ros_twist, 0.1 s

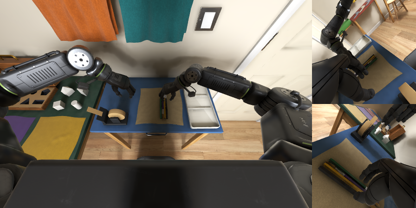R 453 -61 858, 0 0 -100, 3 100 0, 28, tips 13 19 105, 20 60 105, 5 60 105, -8 34 55, -18 33 50. L 403 139 959, 0 1 -100, 3 100 1, 32, tips 13 -17 105, 20 -61 106, 5 -62 105, -8 -34 56, -18 -33 50. Base. Head 0 58. Camera 122 1 1336, 53 0 -85, 0 -100 0

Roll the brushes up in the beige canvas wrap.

right_twist: {linear: {x: 0.042, y: -0.059, z: 0.015}, angular: {x: 0.00, y: 0.00, z: 0.00}}
right_gripper: {position: 0.028}
right_thumb: {thumb_x: 0.000, thumb_y: 0.000, thumb_z: 0.000}
right_index: {index_x: 0.000, index_y: 0.000, index_z: 0.000}
right_middle: {middle_x: 0.000, middle_y: 0.000, middle_z: 0.000}
right_ring: {ring_x: 0.000, ring_y: 0.000, ring_z: 0.000}
right_little: {little_x: 0.000, little_y: 0.000, little_z: 0.000}
left_twist: {linear: {x: -0.021, y: -0.155, z: -0.059}, angular: {x: 0.00, y: 0.00, z: 0.00}}
left_gripper: {position: 0.029}
left_thumb: {thumb_x: 0.000, thumb_y: -0.047, thumb_z: -0.010}
left_index: {index_x: 0.000, index_y: 0.012, index_z: -0.005}
left_middle: {middle_x: 0.000, middle_y: 0.021, middle_z: -0.005}
left_ring: {ring_x: 0.000, ring_y: 0.000, ring_z: 0.000}
left_little: {little_x: 0.000, little_y: 0.000, little_z: 0.000}
cmd_vel: {linear: {x: 0.000, y: 0.000}, angular: {z: 0.00}}
head: {pan: 0.00, tilt: 0.00}
